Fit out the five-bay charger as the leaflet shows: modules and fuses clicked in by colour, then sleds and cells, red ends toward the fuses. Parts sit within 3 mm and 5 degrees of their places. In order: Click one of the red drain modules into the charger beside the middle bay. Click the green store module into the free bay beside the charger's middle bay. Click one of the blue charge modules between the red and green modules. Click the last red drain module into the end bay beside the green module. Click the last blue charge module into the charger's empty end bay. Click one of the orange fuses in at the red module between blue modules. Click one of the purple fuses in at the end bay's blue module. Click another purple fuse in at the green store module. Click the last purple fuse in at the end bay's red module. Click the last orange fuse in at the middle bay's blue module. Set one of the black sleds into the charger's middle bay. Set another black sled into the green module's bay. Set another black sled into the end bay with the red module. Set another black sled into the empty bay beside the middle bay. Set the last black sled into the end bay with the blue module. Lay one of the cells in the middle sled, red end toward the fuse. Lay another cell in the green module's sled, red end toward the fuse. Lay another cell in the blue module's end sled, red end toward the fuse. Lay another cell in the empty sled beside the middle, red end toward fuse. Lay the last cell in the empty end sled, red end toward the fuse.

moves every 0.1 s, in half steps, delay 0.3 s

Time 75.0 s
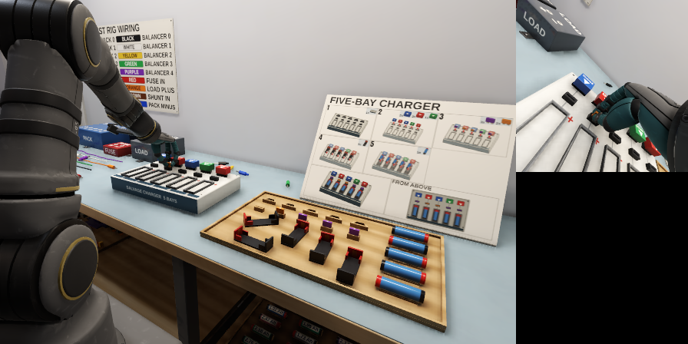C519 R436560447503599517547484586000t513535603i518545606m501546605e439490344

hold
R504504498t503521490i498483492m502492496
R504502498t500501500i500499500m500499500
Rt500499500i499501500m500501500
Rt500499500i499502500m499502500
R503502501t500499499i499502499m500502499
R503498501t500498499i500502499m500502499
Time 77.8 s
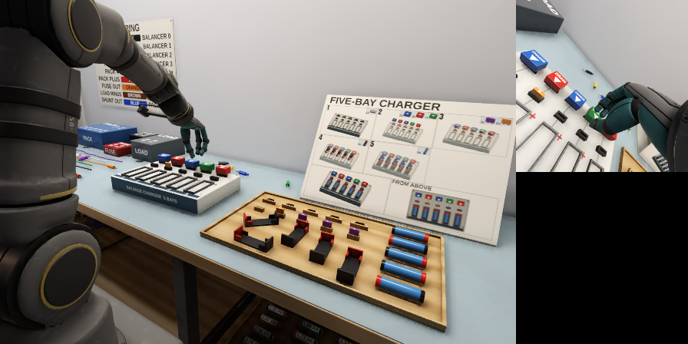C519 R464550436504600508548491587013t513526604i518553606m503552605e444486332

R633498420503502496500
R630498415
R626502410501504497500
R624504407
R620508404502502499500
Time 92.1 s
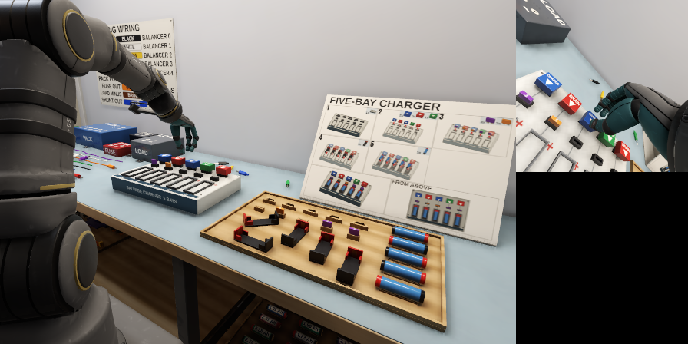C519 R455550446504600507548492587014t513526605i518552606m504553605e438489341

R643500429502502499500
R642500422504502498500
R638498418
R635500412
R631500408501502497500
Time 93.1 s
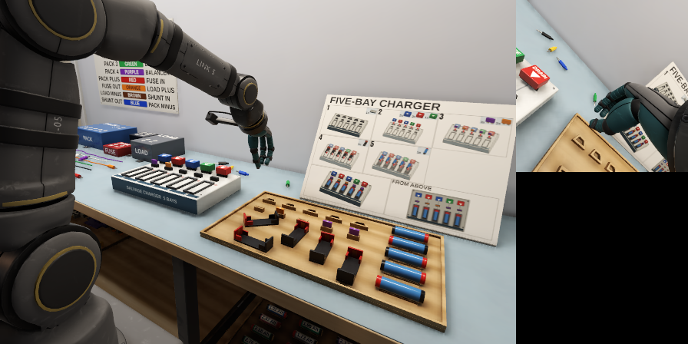C519 R508550416506599510550489586014t513526605i518552606m504553605e448485328

R605524382
R596540382503502496500
R588554388
R566568412
R546570438
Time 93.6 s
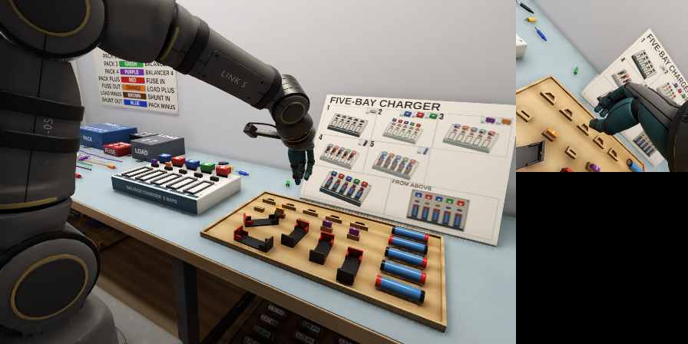C519 R528553394506599511551487585014t513526605i518552606m504553605e452486325

R524556466
R512534483
hold
hold
hold
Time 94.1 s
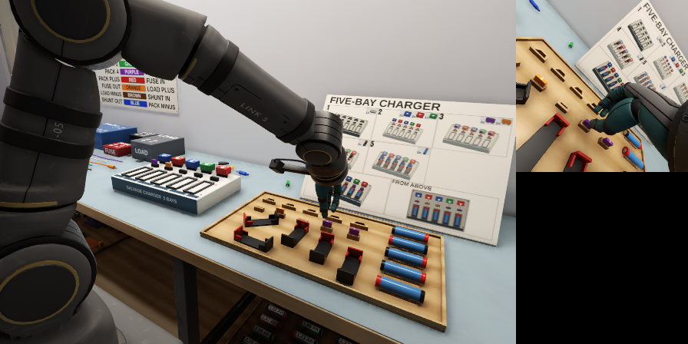C519 R537564381507599512552486584014t513526605i518552606m504553605e458487327

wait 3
R499500503
hold
hold
R498500501
hold
hold
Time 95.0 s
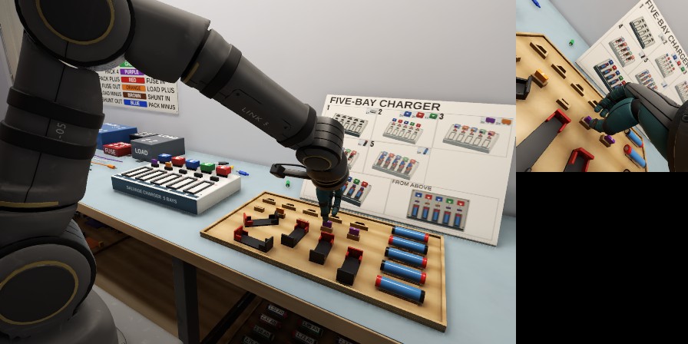C519 R537565381507599512552486585014t513526605i518552606m504553605e458487327

hold
R502506499
R502512499
R502520499
R501522502
R501520502
R501514502
hold
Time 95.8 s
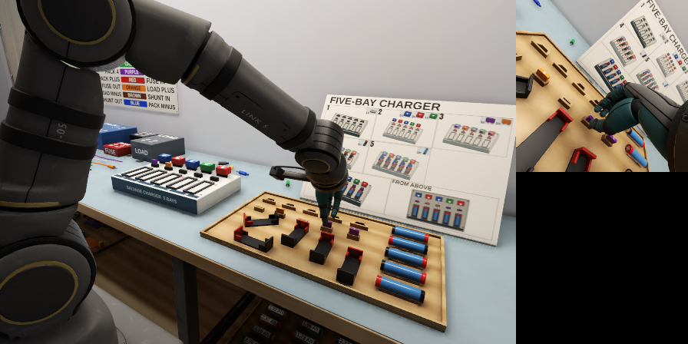C519 R537567381507599512552486585014t513526605i518552606m504553605e459488327

hold
R502502499
hold
hold
R500500500
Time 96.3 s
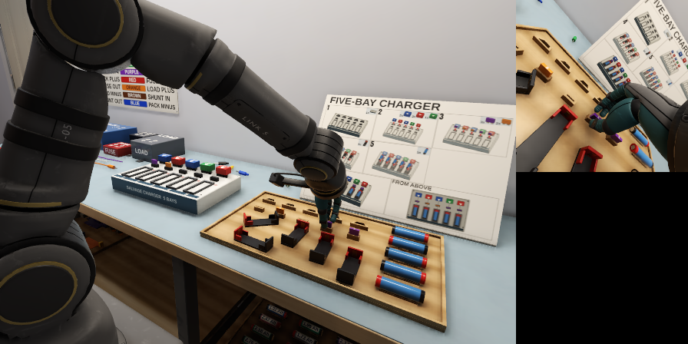C519 R537569381507599512552486585014t513526605i518552606m504553605e459488328

Rt500504500i500496500m500498500
Rt500506500i500494500m500495500
Ri500494500
Rt500505500i500493500m500495500
Rt500505500i500494500m500495500
Rt500501500i500498499m500495500
Rt500503499i500497499m500499500
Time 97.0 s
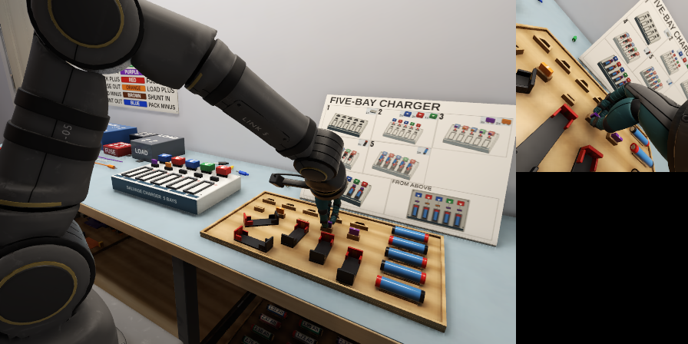C519 R537569381507599512552486585005t513531605i518547606m504549605e459488328

Rt501509497i499493498m500499499
Rt502516494i499489496m500498498
Rt502519492i499486494m500495497
R501496502
R501478502t502518493
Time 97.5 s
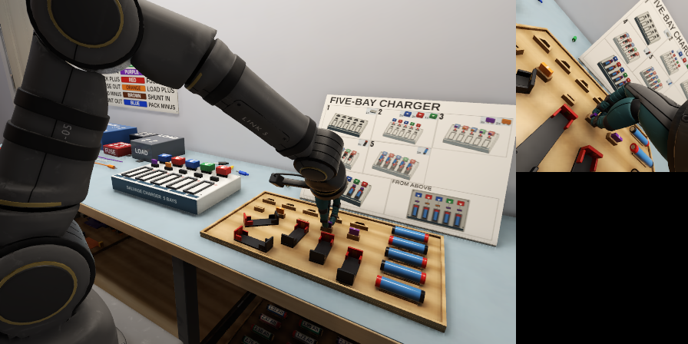C519 R537569381507599512552486585002t512531605i518545606m504547606e459488328

R496454506i495488495
R480426523502498499500
R461412548t503510496i496494497m501494497
R436416573t502507497i498495498m501495498
R417430591500496500500t502508497
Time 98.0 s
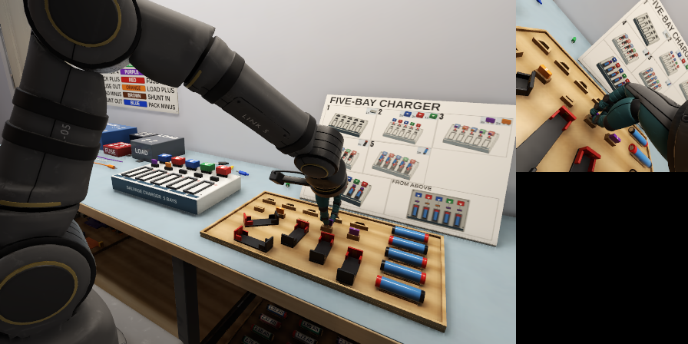C519 R537565382507599512552486585000t512537603i520539604m503547605e457487327

R403450602
R391466606502496499500
R386480604t503511496i498493497m500494497
R380486600502496499500t503512495
R375494596t503513495i498492496
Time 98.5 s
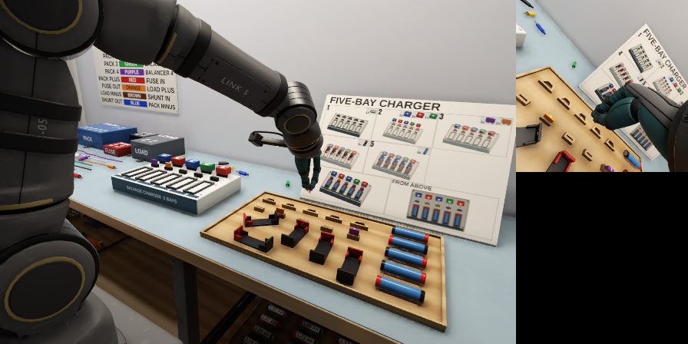C519 R524552396508599512550486586000t512537603i519539605m504547606e449485323

R371496591t503514495i498490496m501492497
R366498585503496501500
R363498580
R360498574503496501500t503514494m501491496
R360500568i498490495
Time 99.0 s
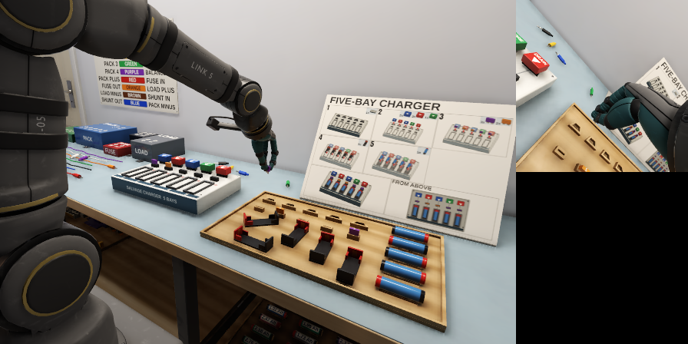C519 R500550415508599512548485586000t511538603i518539604m503548606e445484323

R359506562502496499500
R362516554
R387534541
R418546528
R454542515501498502500
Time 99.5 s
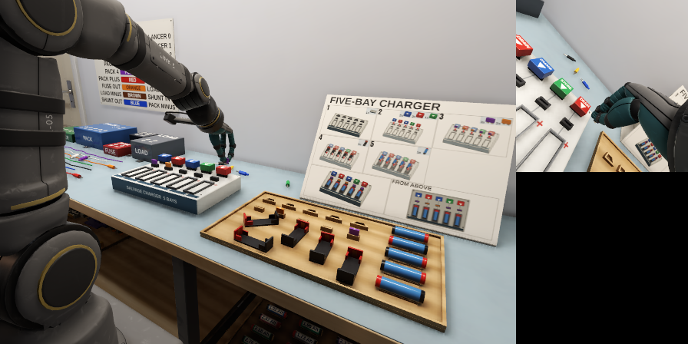C519 R474550429508599514546484588000t510538604i518538604m504548606e443485326

R477526507500498500500
hold
R498502501500500500500
hold
hold
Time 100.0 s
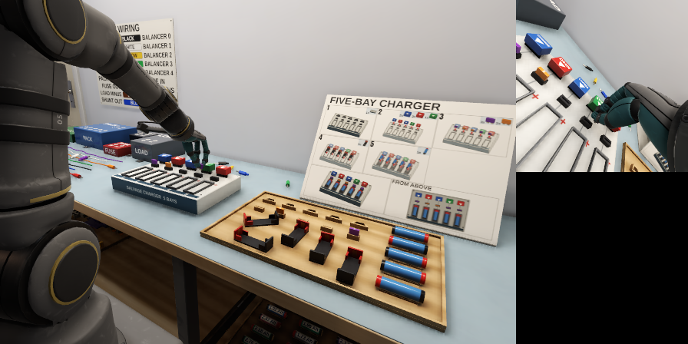C519 R460557434508599514545484588000t510538604i518538604m504548606e442486330

hold
hold
hold
R504498498
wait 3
R503500501
hold
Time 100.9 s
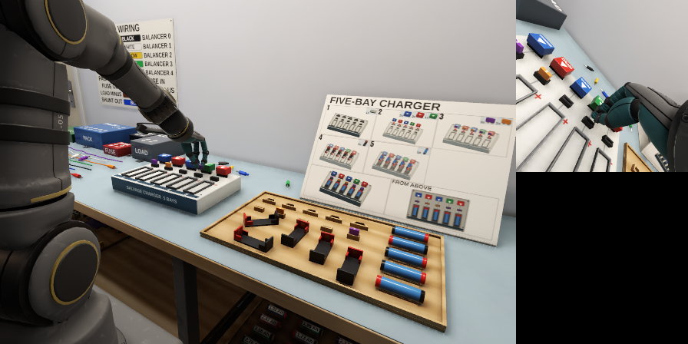C519 R460557434508599514545484588000t510538604i518538604m504548606e442486330

hold
R511478499
R523460498500498500500
R562452495502494499500
R601462489501490497500
R634476479503488496500
R648486471504486494500
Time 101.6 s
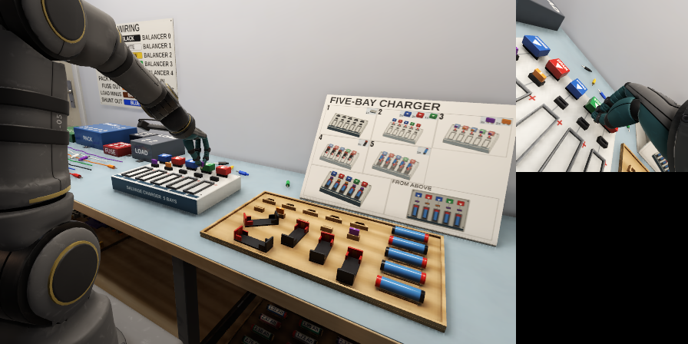C519 R463553433508599514544484588000t510538604i518538604m504548606e442485329

R653494459504486494500
R654496450504486494500
R648498439504486494500
R643498429505486493500
R634500415505486493500
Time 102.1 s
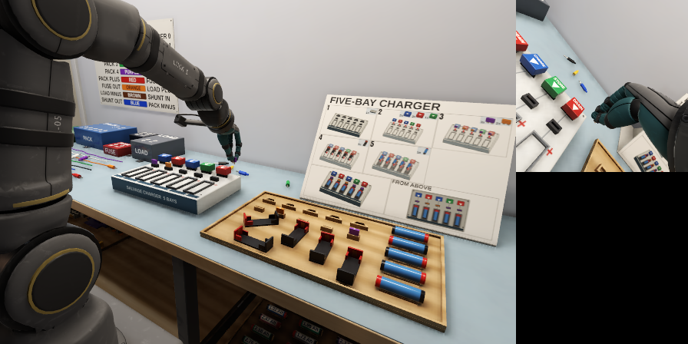C519 R490550428509598516536482591000t510538604i518538604m504548606e446485328

R627500405505484493500
R619504396506484495500
R611508389505484496500
R600516381505486496500
R591526376504486494500
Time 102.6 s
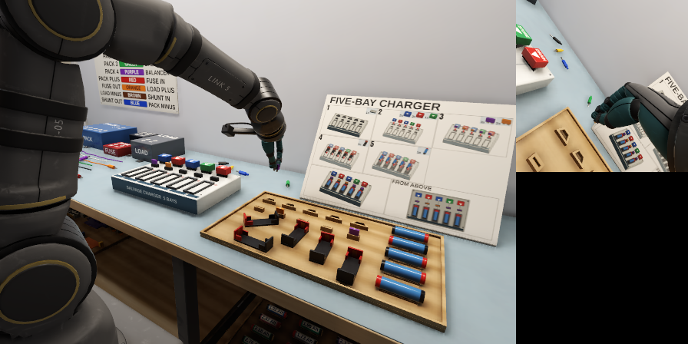C519 R515550412511597520527478594000t510538604i518537604m504548606e452486326

R579542375504486494500
R569558380504486494500
R550570405505488496500
R532574433503490496500e544516508
R516562464
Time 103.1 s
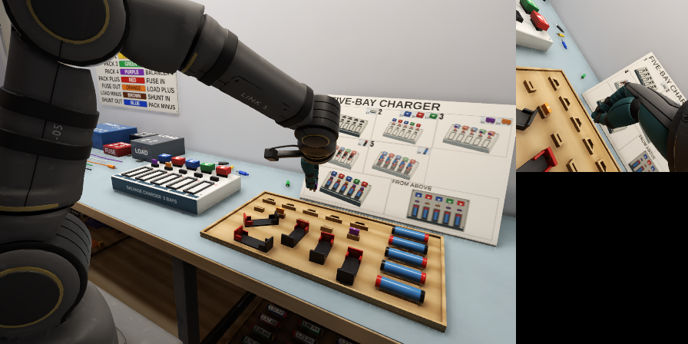C519 R532556389512596523517475595000t510538604i518537604m504548606e459487324

R507544483
R504524494
R502512499
hold
hold
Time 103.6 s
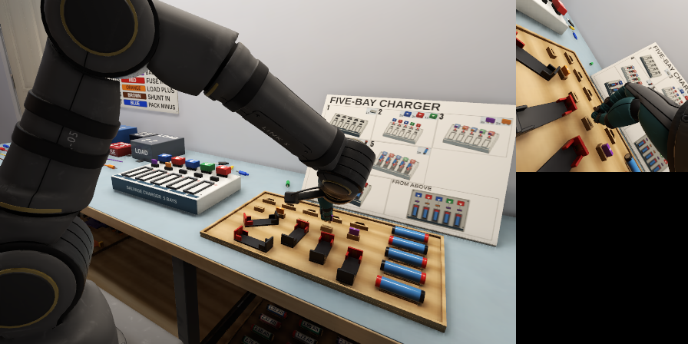C519 R537566380512596525512473596000t510538604i518537604m504548606e465489325

hold
hold
hold
hold
R498500501
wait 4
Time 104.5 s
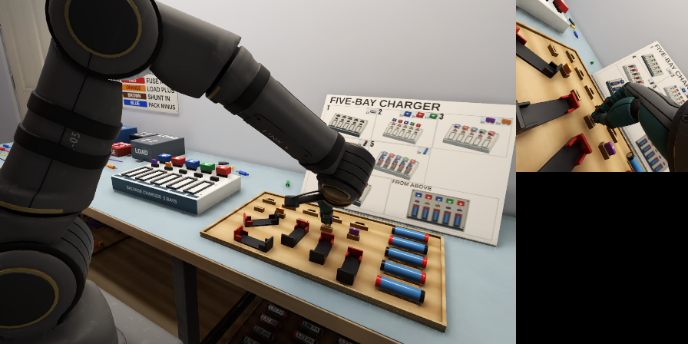C519 R536567380512596525512473596000t510538604i518537604m504548606e465490325

R503500501
R503502501
R503504501
R503506501
R501506502
R501506502
R500506500
hold
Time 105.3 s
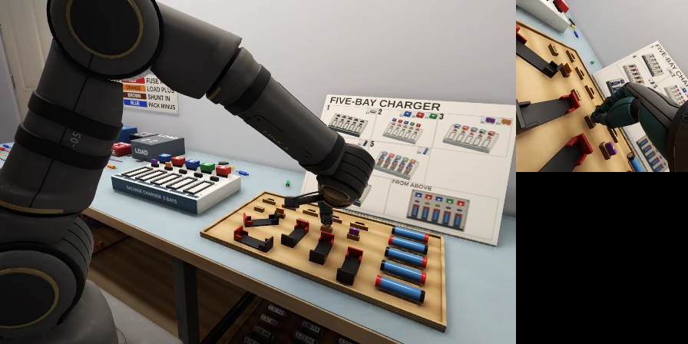C519 R537568380512596525512473596000t510538604i518537604m504548606e466490325

hold
hold
R501500502
R501498502
R500498500
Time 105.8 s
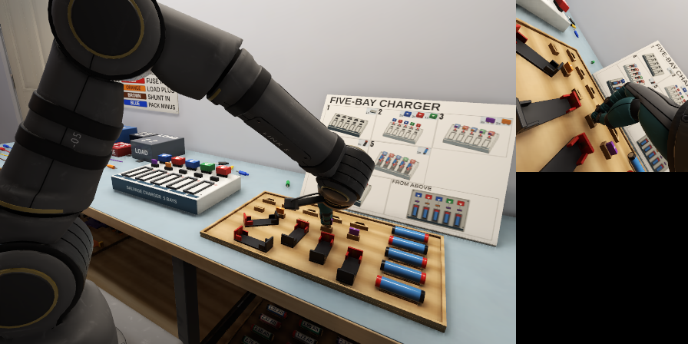C519 R537568380513596525512473596000t510538603i518538604m504548606e466490325

hold
R499500498
R499502498
R500504500
hold
R501504502
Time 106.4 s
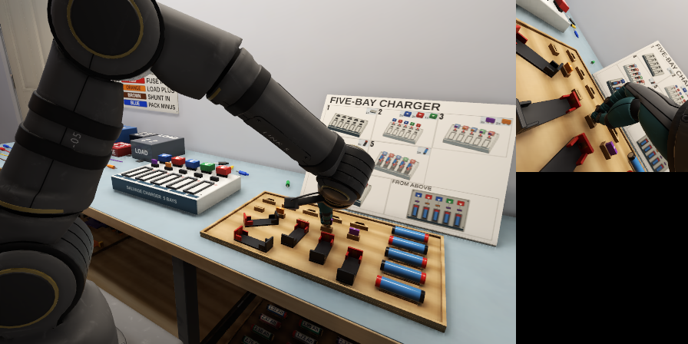C519 R536568380513596525512473596000t510538603i518537604m504548606e466490325

Rt504514494m500489495
hold
hold
R500502500
hold
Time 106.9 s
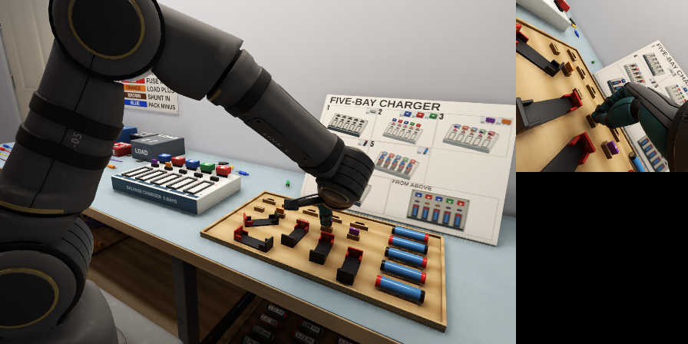C519 R536569380512596525512473596000t510538603i518537604m504548606e466490325

R500504500
R501504502
R501504502
hold
hold
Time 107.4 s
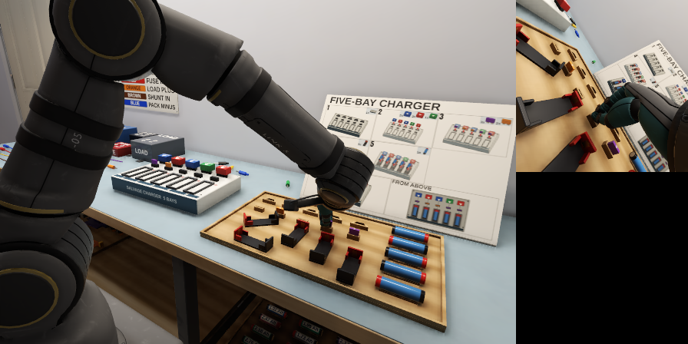C519 R536569380512596525512473596000t510538603i518537604m503548606e466490325

hold
Rt501495500m500504500
Rt502497499
Rt502496500m500504500
Rt502496500i499494497m500505500
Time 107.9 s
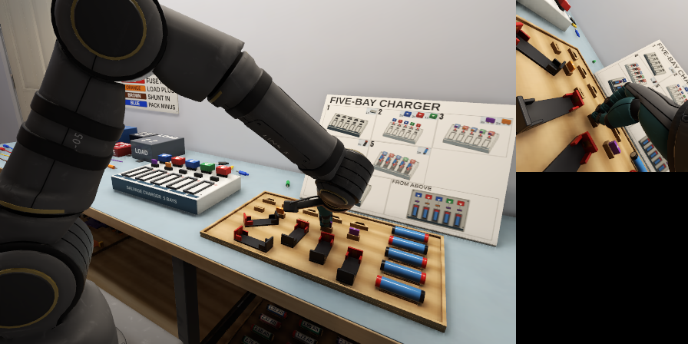C519 R536569380512596525512473596000t510538604i518537604m503548606e466490325

Rt502496501m500503500
Rt502496501m500502499
hold
hold
hold
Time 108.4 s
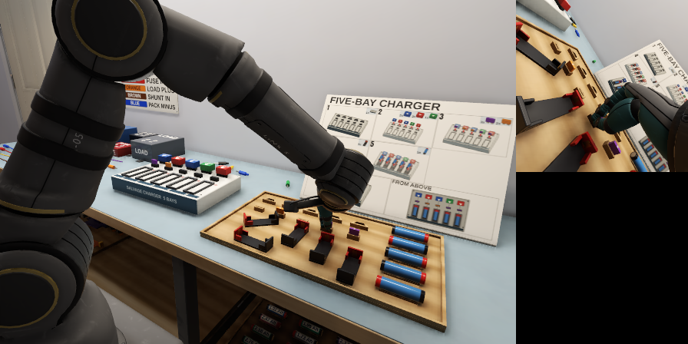C519 R536569380512596525512473596002t508529604i517532601m503554606e466490325

R502496499t503499500
R502492499
R500484500
R500480500
R500474500
R500472500
R501478502
